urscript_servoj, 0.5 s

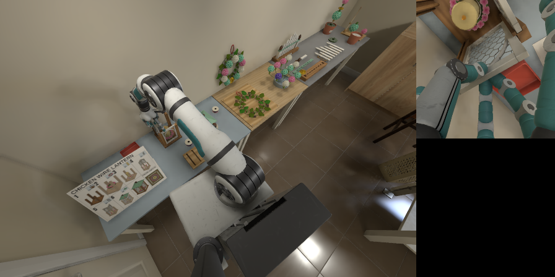R joints -12 64 68 1 48 -86, 704 145 225, -1 1 -100, -14 99 1, 4, tips 0 -9 146, 89 -29 145, 6 8 147, -6 9 146, -90 -29 145. Torso joints 897. Base. Camera 1 153 1066, 43 -27 -86, -53 -85 0
servoj([-0.2147, 1.1197, 1.1919, 0.0166, 0.8354, -1.5055])
rq_move(248)
set_thumb([0.000, -0.009, 0.146])
set_index([0.089, -0.029, 0.145])
set_middle([0.006, 0.008, 0.147])
set_ring([-0.006, 0.009, 0.146])
set_little([-0.090, -0.029, 0.145])
set_torso([0.897])
set_base([0.000, 0.000, 0.0000])

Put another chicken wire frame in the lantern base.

servoj([-0.2143, 1.2273, 1.1282, 0.0170, 0.7873, -1.5064])
rq_move(250)
set_thumb([0.000, 0.011, 0.132])
set_middle([-0.004, -0.009, 0.134])
set_ring([0.004, -0.007, 0.134])
set_little([-0.091, -0.029, 0.145])
set_base([0.000, 0.000, 0.0001])
